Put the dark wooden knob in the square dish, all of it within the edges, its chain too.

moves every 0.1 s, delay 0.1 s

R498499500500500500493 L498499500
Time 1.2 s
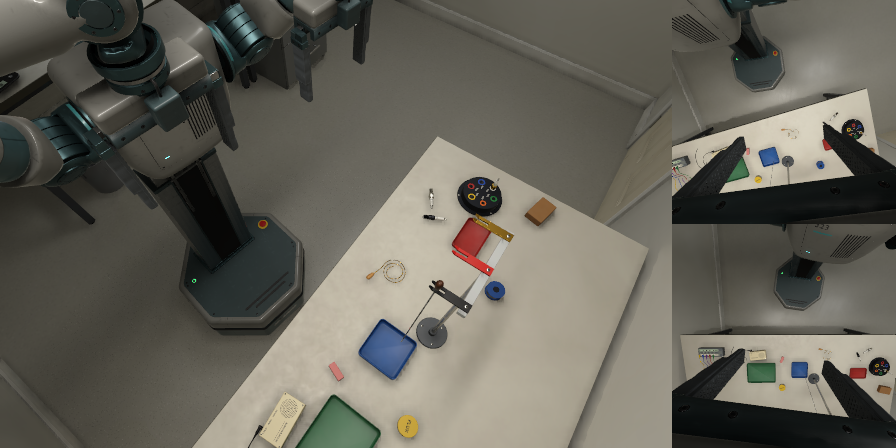C562 R448623334500600500571500571128e368575311 L498643401500600500571500570128e525592480

R505502499499499499500
R515506496498497496486
R530513492497494493500
R544518488496491490487e522509493
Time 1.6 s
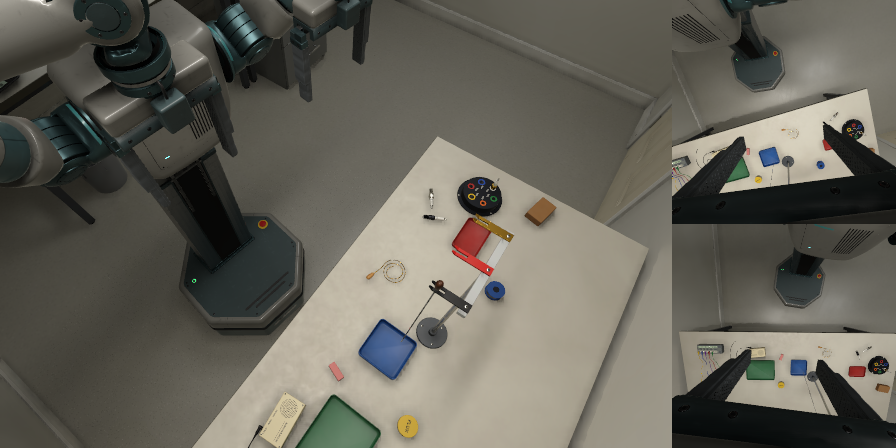C562 R451624333502600499569499572107e369575311 L498643401500600500571500570128e525592480

R553523486494489489500e526510492
R557524485494489488486e527511492
R558525485494489487500e528514490 L499499501
R559525485493489486486e527516489
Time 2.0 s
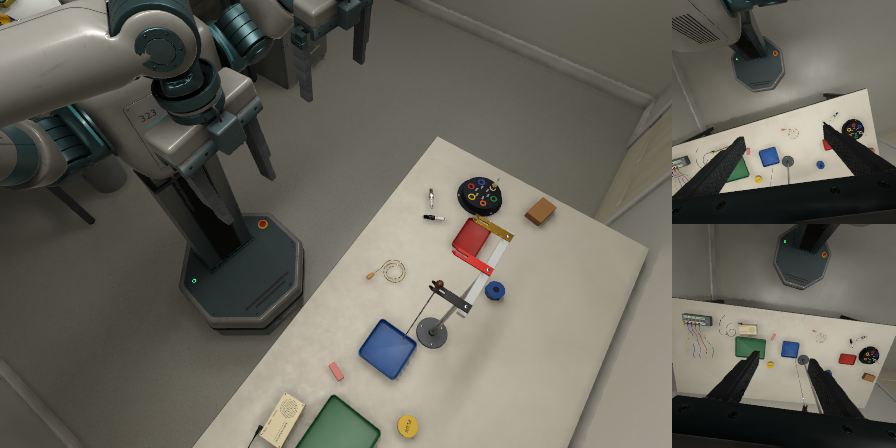C562 R469632328515599494560496580080e377578308 L498643401500600500571500570128e525592480

R558525485493488486500e527517489
R558525485493488486486e527518489
R558525485494488486500e527520489
R558526485494488486487e527521488
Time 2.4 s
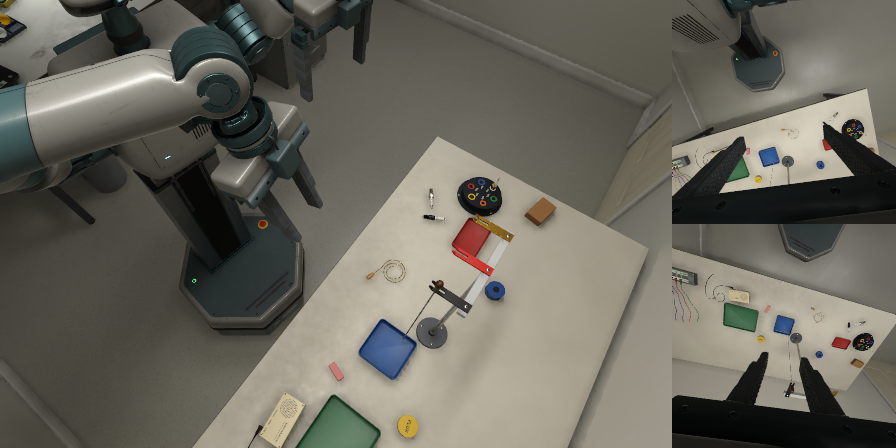C562 R487640323529595490549494587052e387583305 L498643401500600500571500570128e525592480

R558526486494488486500
R558526487493489486488
R557526487493489486500
R557527487493488486500
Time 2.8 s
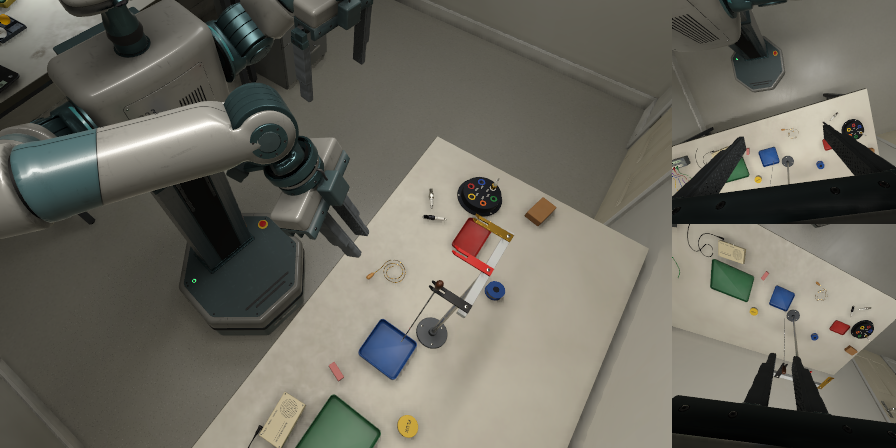C562 R510650317546588488534495594027e396591301 L498643401500600500571500570128e525592480

R556528488494488486500e527530490
R555528487494488486500
R547524489494490487500
R535518492496493490500
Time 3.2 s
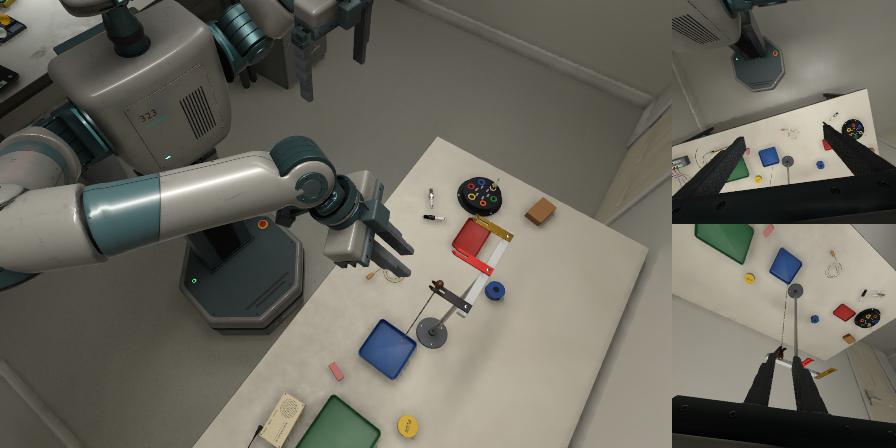C562 R530660313560579490520498598027e406600298 L498643401500600500571500570128e525592480

R520509496497496493500
R508503498
R501499500499499498500
hold
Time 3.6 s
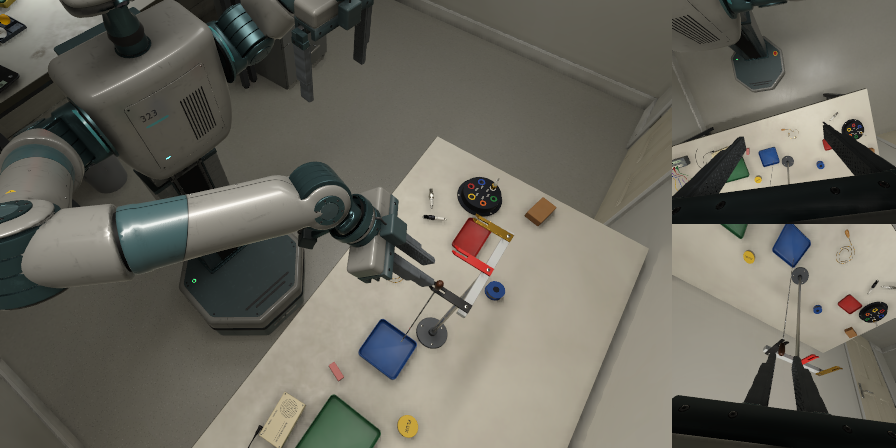C562 R538664311566575490515500599027e410606297 L498643401500600500571500570128e525592480

hold
hold
hold
hold
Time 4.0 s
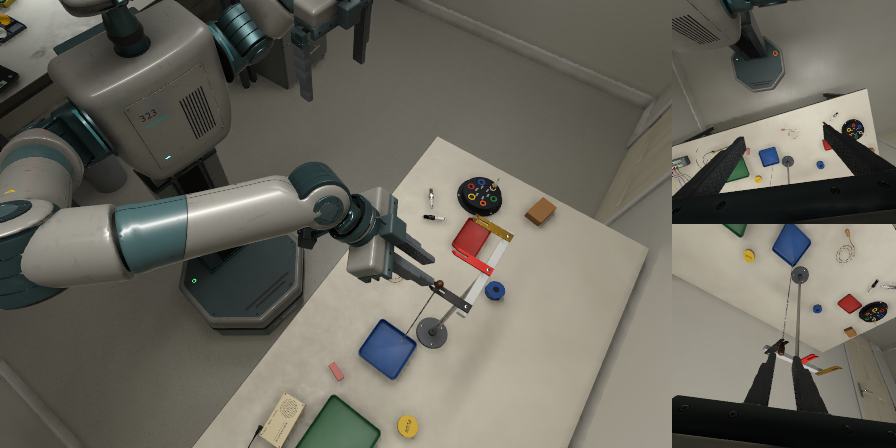C562 R538664312566574490514500599027e410606297 L498643401500600500571500570128e525592480

R497498500
R496498500
hold
hold
hold
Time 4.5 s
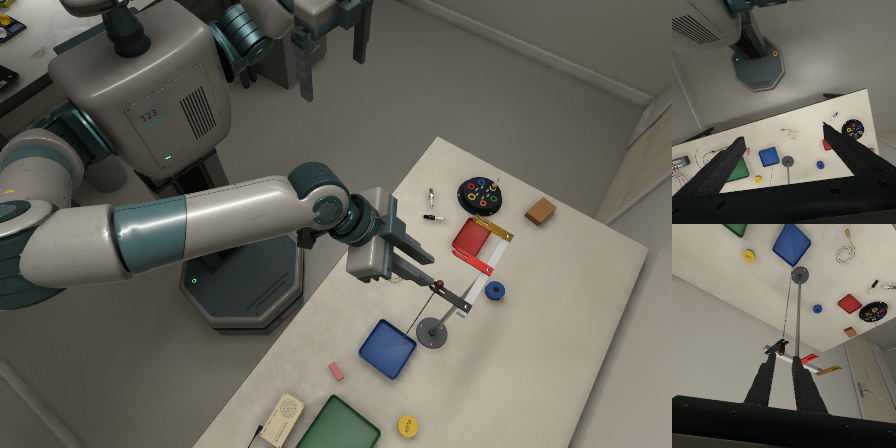C562 R537664312566574490514500599027e410606296 L498643401500600500571500570128e525592480

R505509497500500500497
R513519494
R518526493500500500497
R518525494
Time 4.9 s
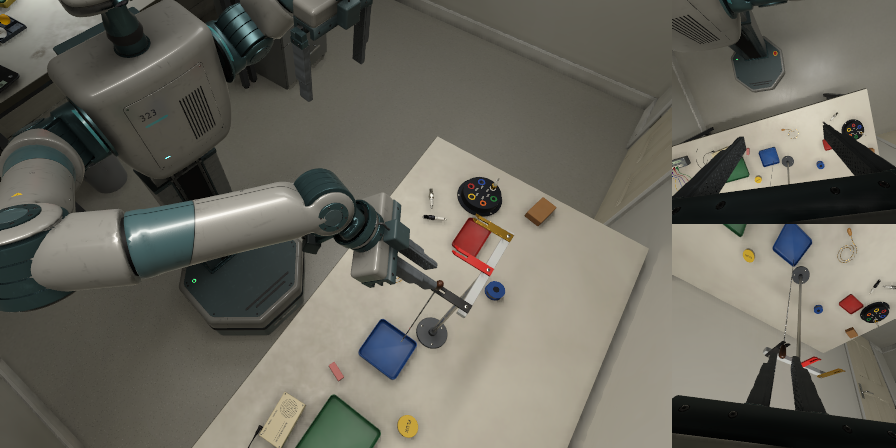C562 R540668310566575490514500599021e412608296 L498642401500600500571500570128e525592480

R513517496
R507510498
R502503499
hold
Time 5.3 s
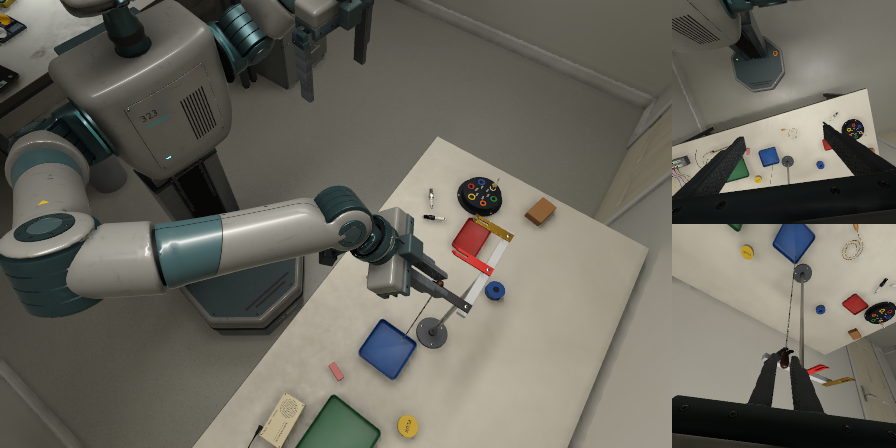C562 R545674309566575491514500599021e417613296 L498643401500600500571500570128e525592480

hold
R498499500500500500497
R499500500500500500496
hold
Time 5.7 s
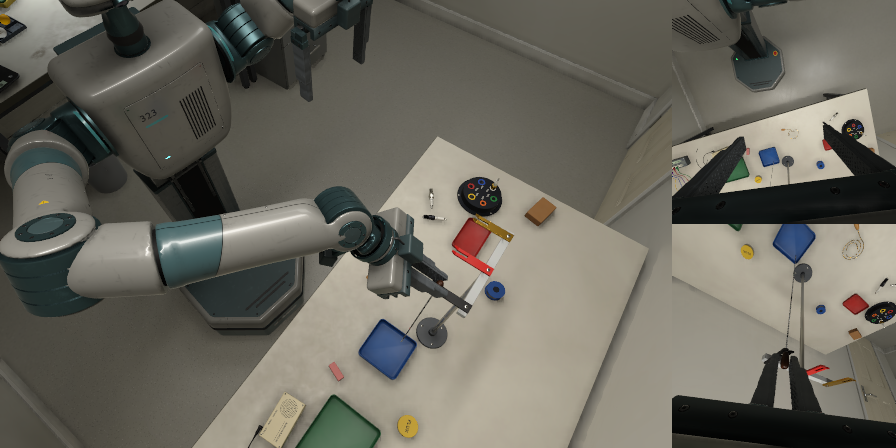C562 R545674309566575490514500599017e418613297 L498643401500600500571500570128e525592480

R498499500500500500497
hold
R497498500500500499497
hold
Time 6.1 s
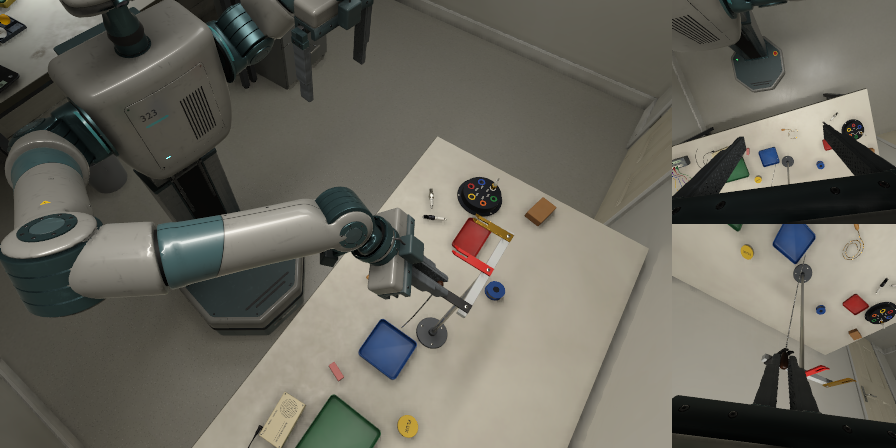C562 R545674309566575490514500599014e418614297 L498643401500600500571500570128e525592480

hold
R498499501500500500496
R498499501500500500509
hold
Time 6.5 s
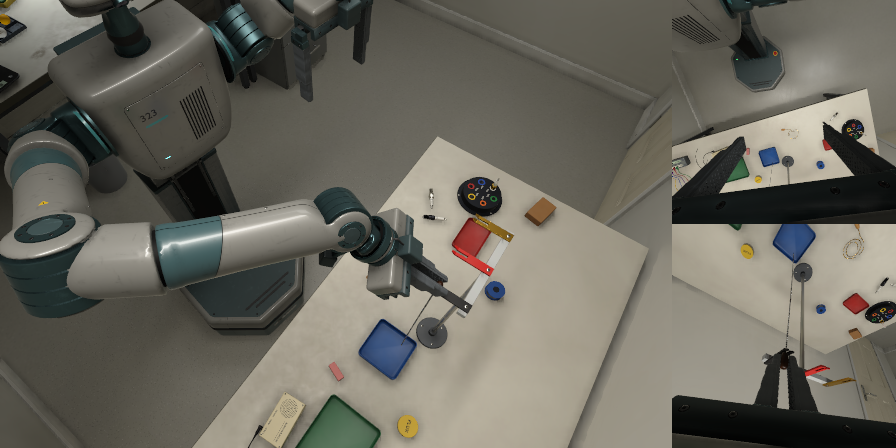C562 R545674309566574490514500599012e417614296 L498643401500600500571500570128e525592480

hold
hold
hold
hold
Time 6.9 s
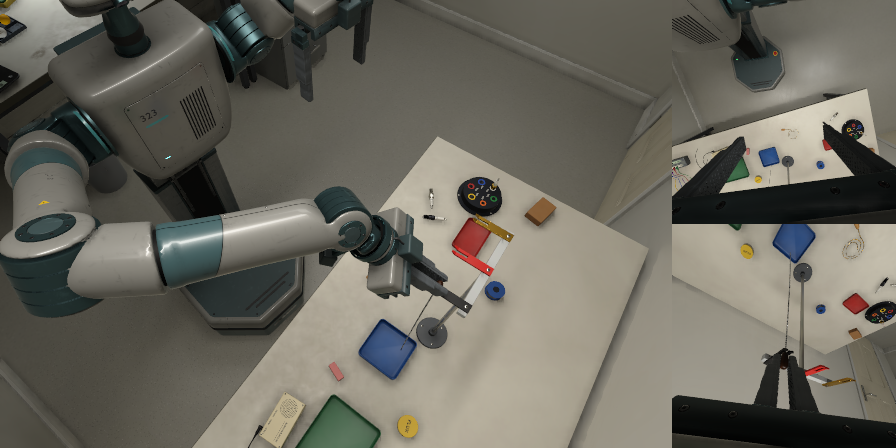C562 R545674309566574490514500599013e417613296 L498643401500600500571500570128e525592480

hold
R498492500500500500507
R498485500
R496481502e499493504
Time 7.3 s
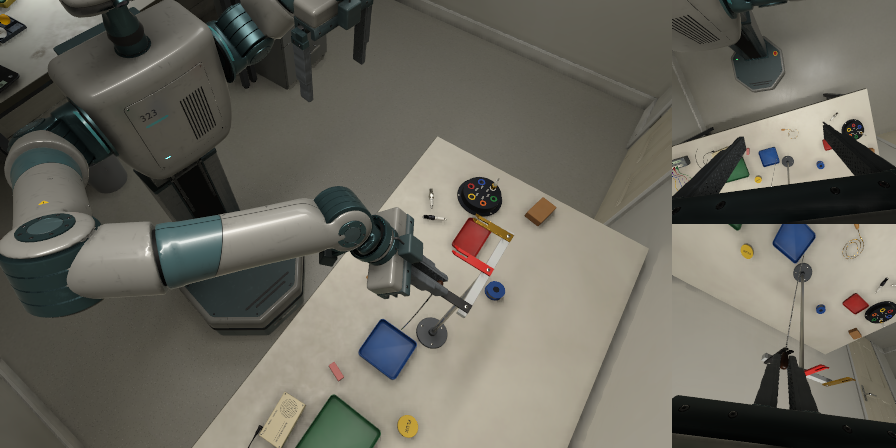C562 R545674309566574490514500599013e417613296 L498643401500600500571500570128e525592480

R493482503e498491504
R491487505
R489490506500500500507
R489495507
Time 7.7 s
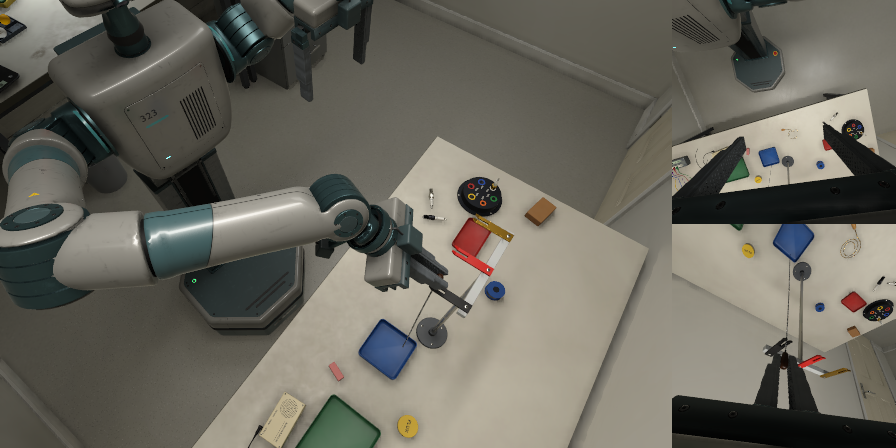C562 R544668310566574490514500599012e416610298 L498643401500600500571500570128e525592480

R489498507
R489499507
R489499507
R487499505
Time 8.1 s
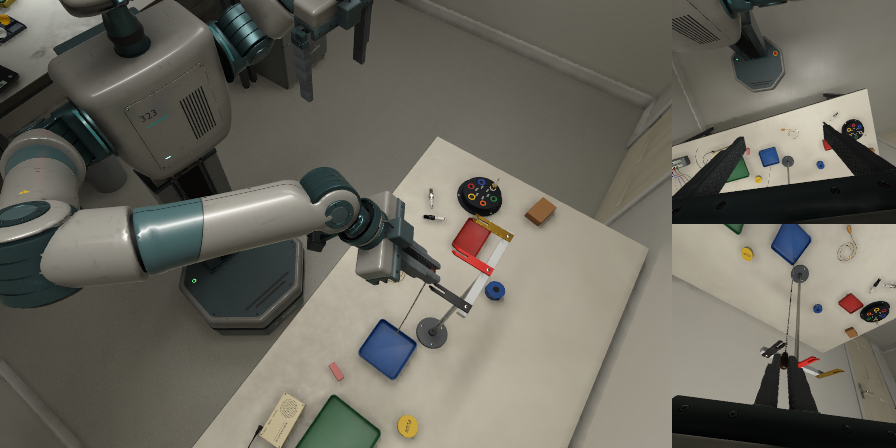C562 R540667312566574490514500599012e414608297 L498643401500600500571500570128e525592480

R486501504
R485502501
R486503500
R488504497
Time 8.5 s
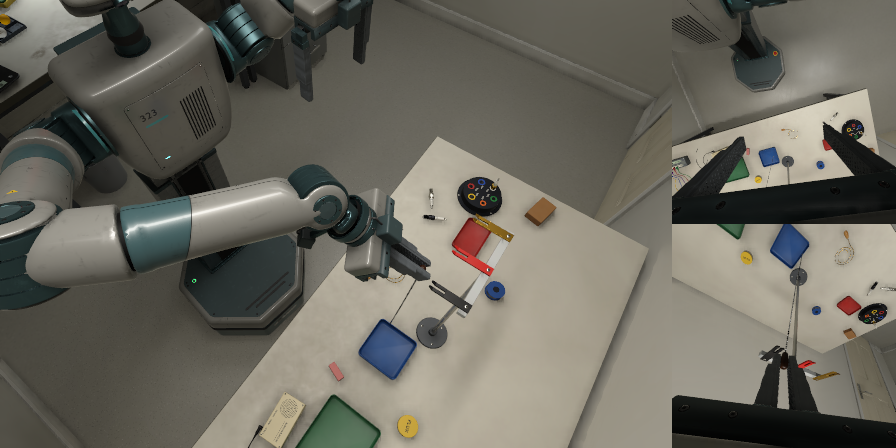C562 R536668313566574490514500599012e411606296 L498643401500600500571500570128e525592480

R491504495
R493504494
R493504494
R493504494
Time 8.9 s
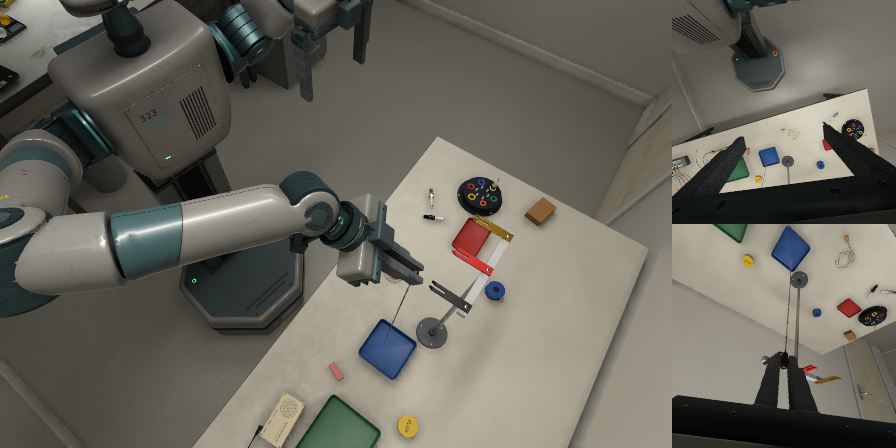C562 R534670312566574491514500599012e408607295 L498643401500600500571500570128e525592480

R493503494
R494503494
R494503494
hold
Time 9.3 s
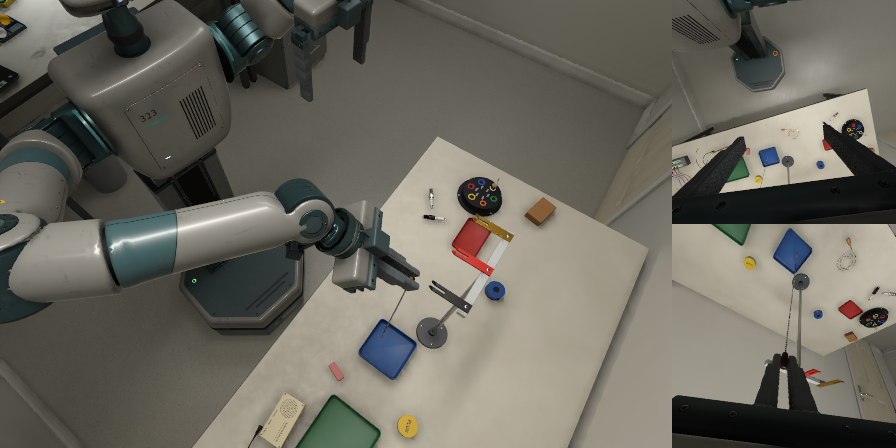C562 R532671310566574490514500599012e406608293 L498643401500600500571500570128e525592480

hold
hold
hold
hold
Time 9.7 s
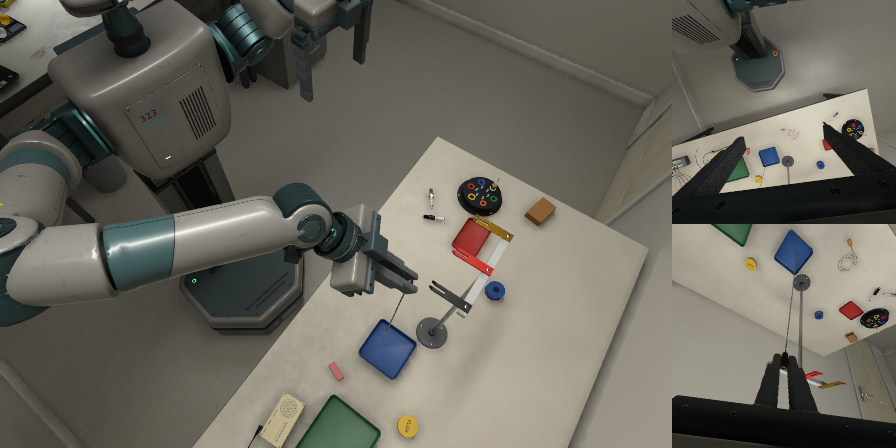C562 R532672309566574490514500599012e406608292 L498643401500600500571500570128e525592480

R498499501
R498499501
hold
hold
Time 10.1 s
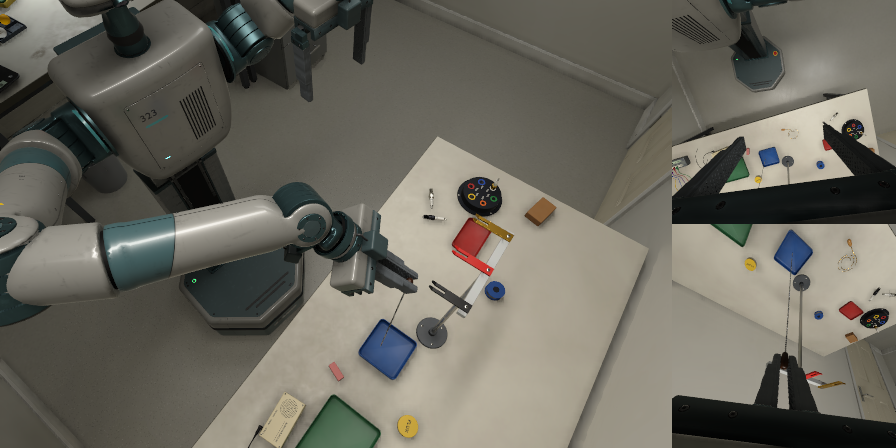C562 R532672309566574490514500599012e406608292 L498643401500600500571500570128e525592480

hold
hold
hold
hold
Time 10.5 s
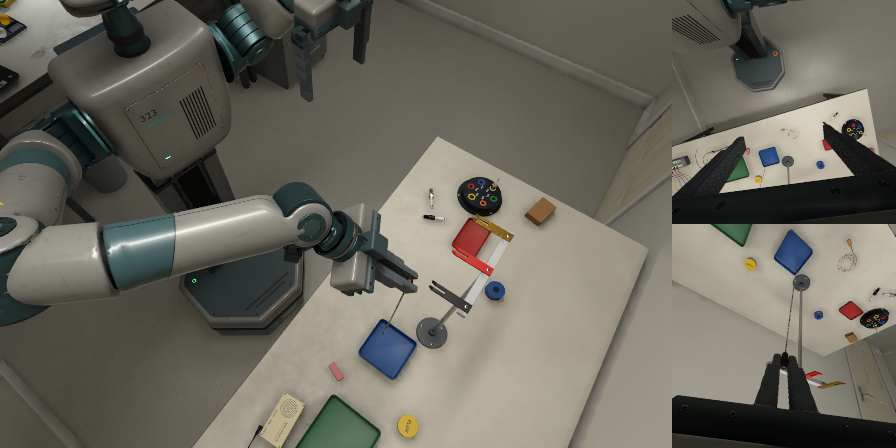C562 R532672309566574490514500599012e406608292 L498643401500600500571500570128e525592480

hold
hold
hold
hold
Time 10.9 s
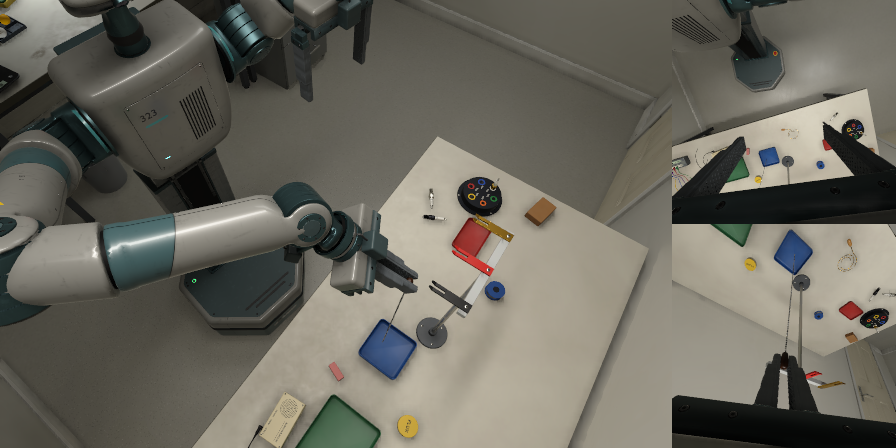C562 R532672309566574490514500599012e406608292 L498643401500600500571500570128e525592480

hold
hold
hold
hold
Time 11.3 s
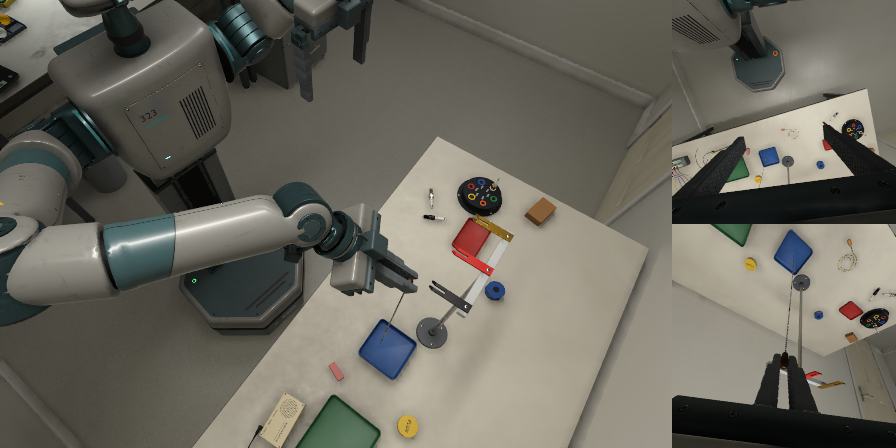C562 R532672309566574490514500599012e406608292 L498643401500600500571500570128e525592480

hold
hold
hold
hold
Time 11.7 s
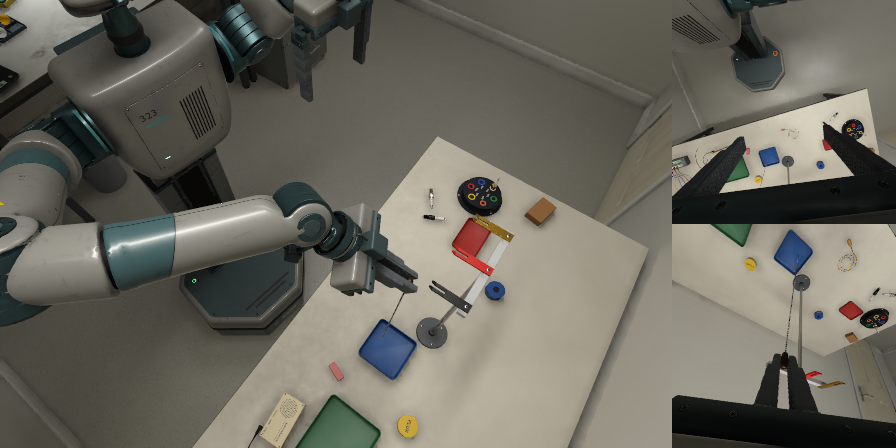C562 R532672309566574490514500599012e406608292 L498643401500600500571500570128e525592480

hold
hold
hold
hold
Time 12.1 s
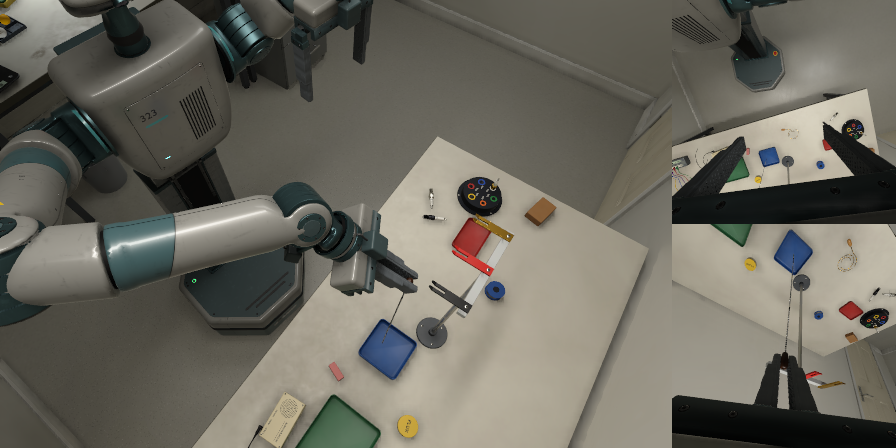C562 R532672309566574490514500599012e406608292 L498643401500600500571500570128e525592480

hold
hold
hold
hold
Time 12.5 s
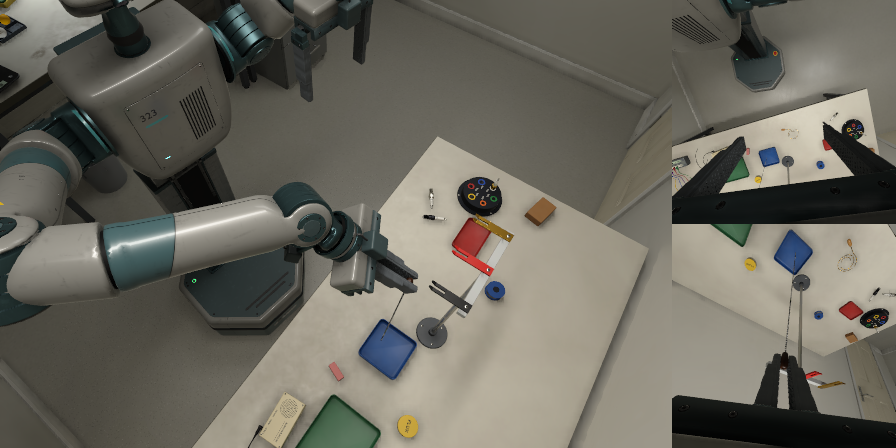C562 R532672309566574490514500599012e406608292 L498643401500600500571500570128e525592480

hold
hold
R499507500
R499518500e505507499
R500535500e509513497
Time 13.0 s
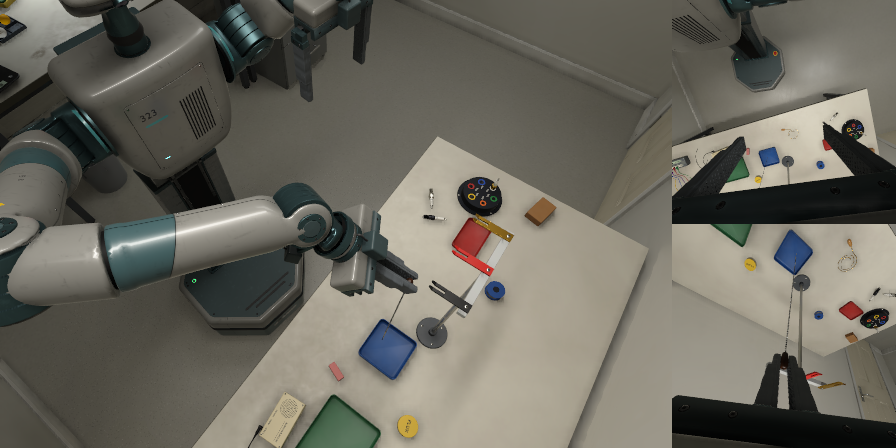C562 R532673309566575490514500599012e406608292 L498643401500600500571500570128e525592480

R500546499
R500555499
R500558498
R500559499
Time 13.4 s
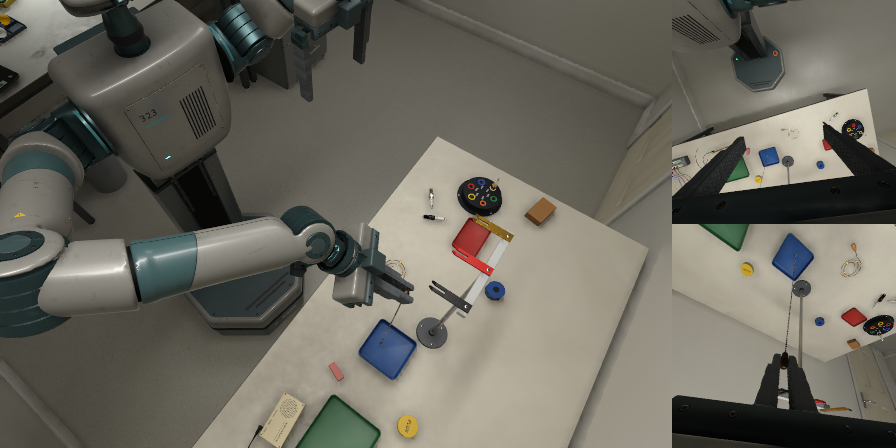C562 R532689309566575490514500599012e409614291 L498643401500600500571500570128e525592480

R501558499e516535493
R500559499e516536494
R500559499
R501559499500500502500
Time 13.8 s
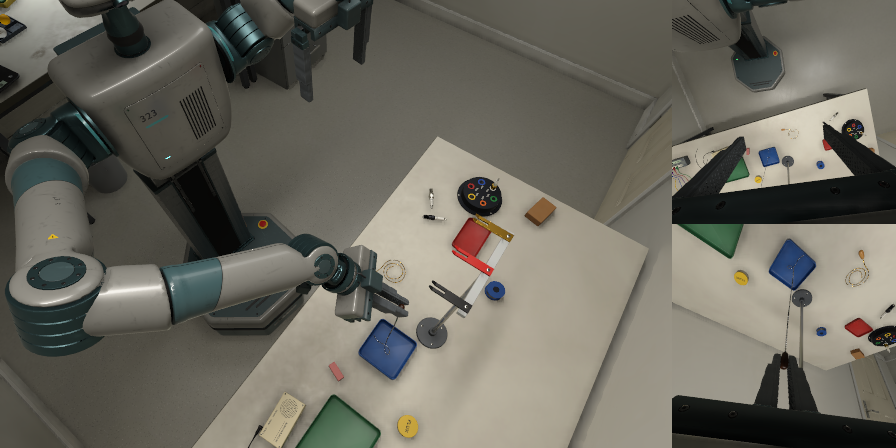C562 R533710308566575491514500599012e414625288 L498643401500600500571500570128e525592480

R501559499501500504500
R502558498501500506500
R501559498501500507500
R501559499501500508500e525532511
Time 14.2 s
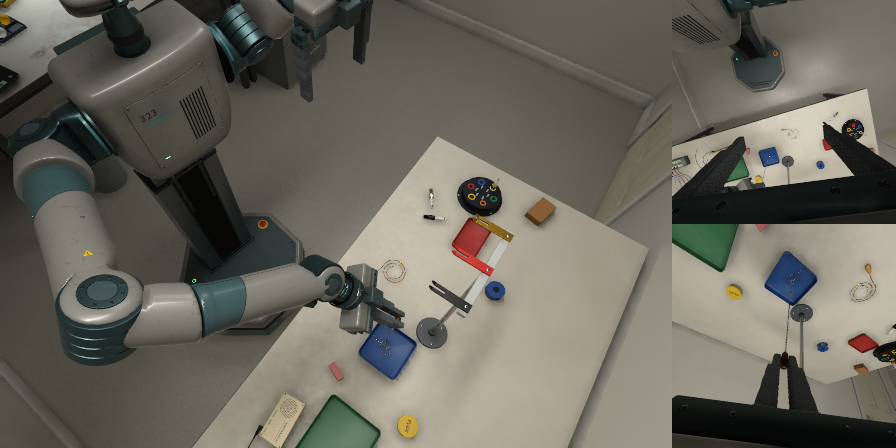C562 R534731308562578491514500599012e420638287 L498643401500600500571500570128e525592480

R501559499501500508500
R501559499501500508500
R502559499501500508500
R502559498501501508500
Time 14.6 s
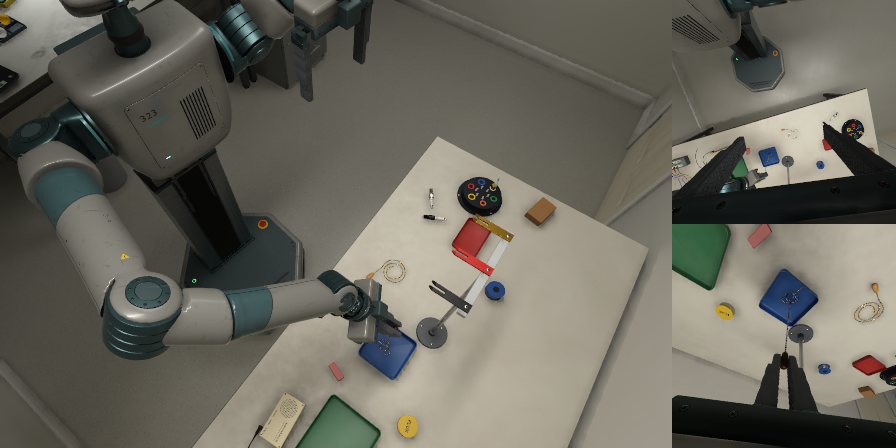C562 R535752307554584493514499599012e428649291 L498643401500600500571500570128e525592480

R502559499501500508500
R501559498501500508500
R501559498501500508500
R501559499500500508500
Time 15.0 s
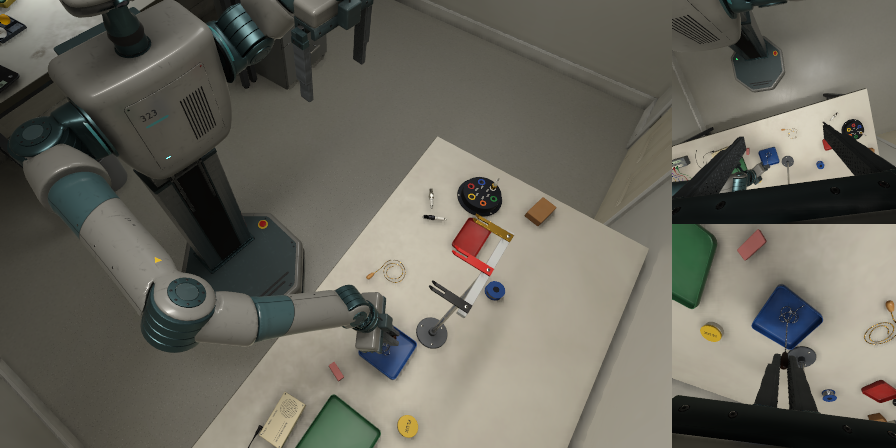C562 R537772307545589494514499599012e435664296 L498643401500600500571500570128e525592480

R501557499500500508500
R501550499500500507500
R501541499501501506500
R500529499
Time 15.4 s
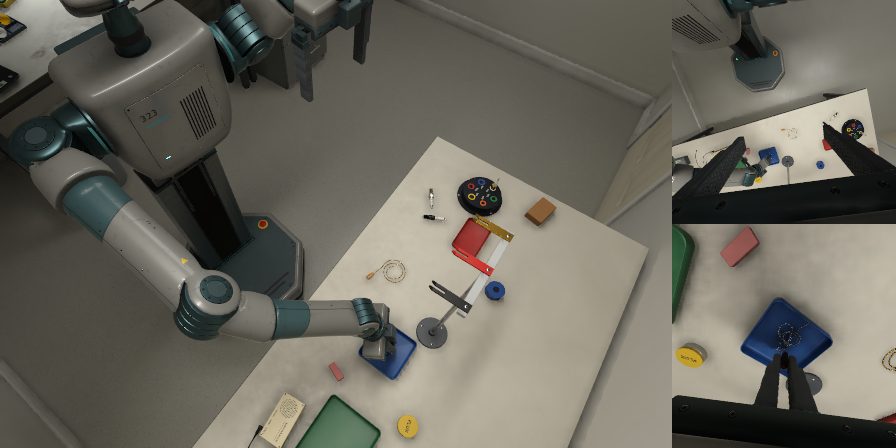C562 R538792306536593495514500599012e440682304 L498643401500600500571500570128e525592480

R499519500
R498509500
hold
hold
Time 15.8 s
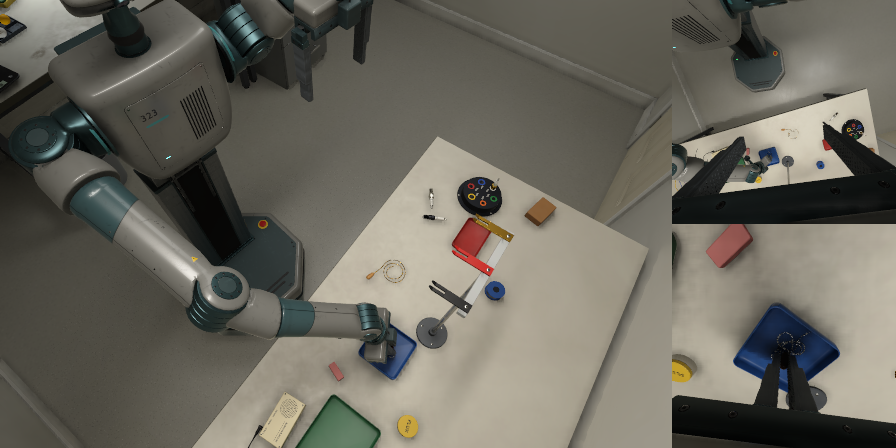C562 R538799306534594496515499599012e442690310 L498643401500600500571500570128e525592480

R498499500
hold
hold
R498499500500500500526
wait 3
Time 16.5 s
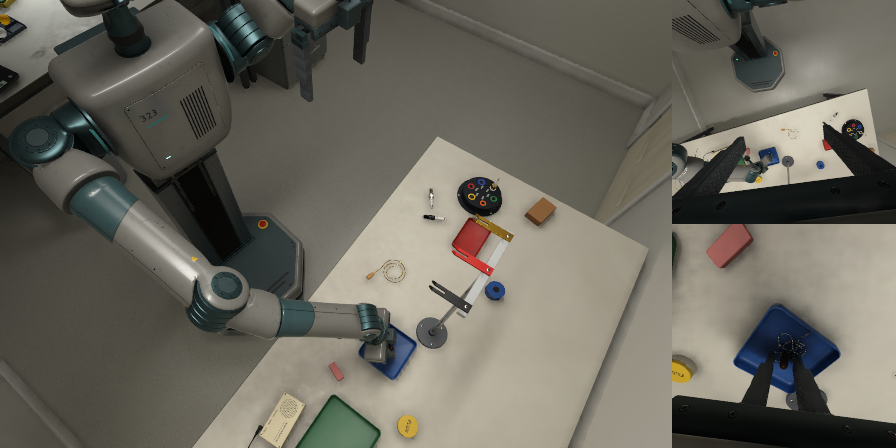C562 R538799306534594496515499599038e442691310 L498643401500600500571500570128e525592480

R498494501
R497487501
R493476501
R488464502
